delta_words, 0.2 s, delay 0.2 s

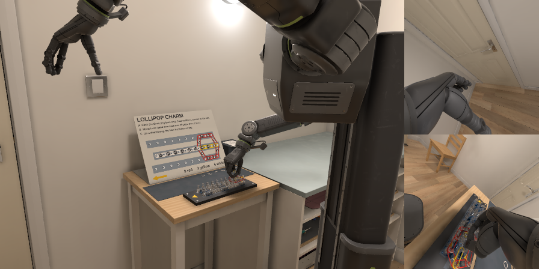R 133 420 1039, 0 100 0, -82 0 -57, 0, tips 14 35 92, 16 44 93, 6 38 53, -8 36 47, -18 35 43. L -281 5 636, 0 100 0, 100 0 -8, 81, tips 13 10 103, 18 -89 104, 3 -89 105, -11 -90 102, -24 -88 86. Base. Camera 466, 0 23 97, 100 -1 0

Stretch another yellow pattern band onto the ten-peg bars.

R right 6 down 4 away 1 tipaway 0 open 1t501508496i502492495m500500500r500500500l500499500 L right 0 tipaway 0 B500500500
